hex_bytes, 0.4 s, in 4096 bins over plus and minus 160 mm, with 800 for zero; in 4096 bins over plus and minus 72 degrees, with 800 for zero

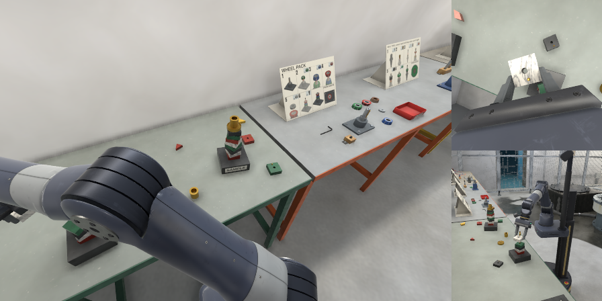R -534 485 264, -36 91 18, 44 0 90, 54. Base. Camera 705, 0 70 71, 100 0 0

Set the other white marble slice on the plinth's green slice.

6089BF4BB89A8536B99A8800800800
